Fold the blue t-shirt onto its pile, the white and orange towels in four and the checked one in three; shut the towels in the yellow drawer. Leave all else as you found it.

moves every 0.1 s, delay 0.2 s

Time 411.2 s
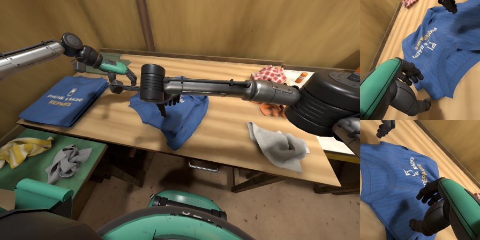C554 R481590326500600500510500599044t515517624i521576625m504576625r487577622l472579610e566544287 L435591363499600502406500465044t515483624i521424626m504424625r487423622l472421609e384535278 E511546

R474512499499500501500e475505499 L502511496498508501500
R485515499 L501514497
R494518499 L501518498
R499519500500500500500 L501519499
R501520500 L501519500
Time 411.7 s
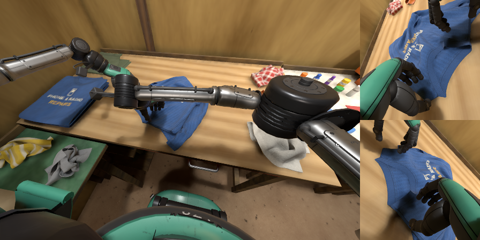C554 R467597325500600497511503599044t515517624i521576625m504576625r487577622l472579610e550546288 L436597361497600499402497479044t515483624i521424626m504424625r487423622l472421609e387536281 E511546

R500520499e500517496 L500519500
R500517500e500519495 L500517499
R500513500 L500513500
R501509500 L500509500
R501506499 L500506499500501500500
